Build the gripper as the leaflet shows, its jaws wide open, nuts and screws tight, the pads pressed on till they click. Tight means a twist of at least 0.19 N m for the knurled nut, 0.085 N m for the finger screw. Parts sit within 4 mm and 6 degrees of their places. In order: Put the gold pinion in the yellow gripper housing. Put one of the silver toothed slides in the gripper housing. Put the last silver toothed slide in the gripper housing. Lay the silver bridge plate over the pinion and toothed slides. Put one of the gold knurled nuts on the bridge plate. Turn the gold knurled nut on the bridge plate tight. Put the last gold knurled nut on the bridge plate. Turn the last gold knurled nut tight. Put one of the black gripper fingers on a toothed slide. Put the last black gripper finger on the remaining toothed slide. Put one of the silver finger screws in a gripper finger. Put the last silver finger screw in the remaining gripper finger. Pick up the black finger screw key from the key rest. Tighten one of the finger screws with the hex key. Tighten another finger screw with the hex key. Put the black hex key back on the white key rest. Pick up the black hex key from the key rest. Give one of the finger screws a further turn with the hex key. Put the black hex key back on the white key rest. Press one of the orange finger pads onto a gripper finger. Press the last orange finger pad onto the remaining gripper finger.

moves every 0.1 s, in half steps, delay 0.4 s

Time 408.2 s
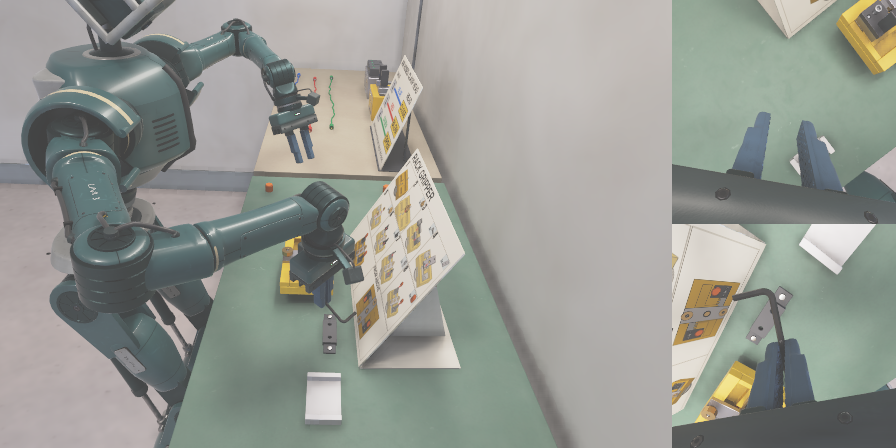C532 R499648419503598517434515426004e438589364 L484632537530592474424507436026e431576617

R502480544520472488500 L512476488504536500500
R502480544520472488500 L514476486502536500500
R504480546522474486500 L514478486502536500500
R502482546522476484500 L514480486502536500500
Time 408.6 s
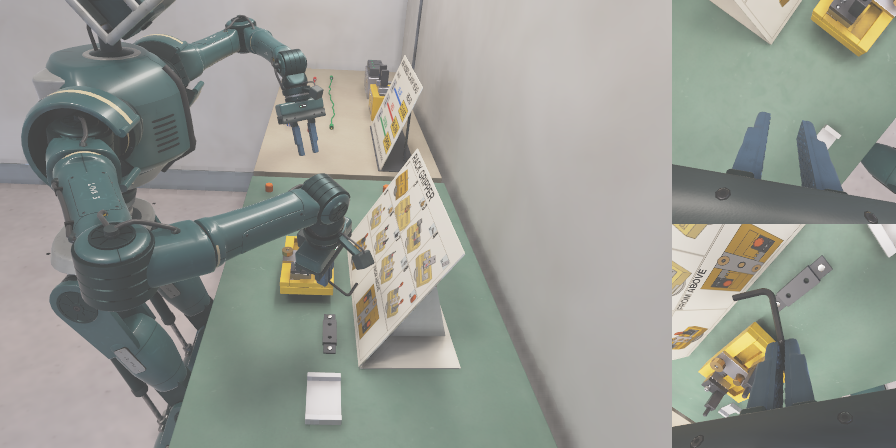C532 R500643428504594534454532417004e439589364 L486626535522593471409509459026e435573614

R502482546520476482500 L514480486500536500500
R502484544520474482500 L514480486500536500500e522488482
R504484544522476482500 L514480486500536500500e522488482
R504482544522478480500 L516480486498536500500e524492480
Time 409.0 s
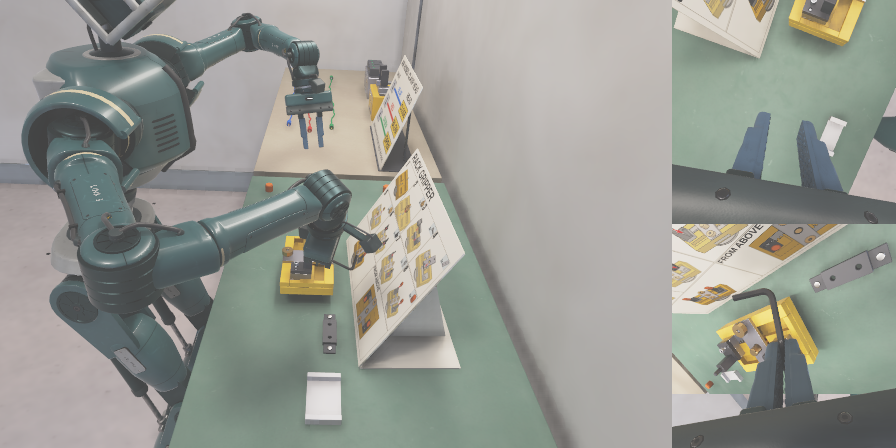C532 R501638440505586551478550416004e440592365 L489620532512594468401510489026e441571610

R502482546520478480500 L516480484498536498500
R502484546520478478500 L516482484498534498500
R504486546522480478500 L516482484496534498500
R504486546522480476500 L516482484494536498500
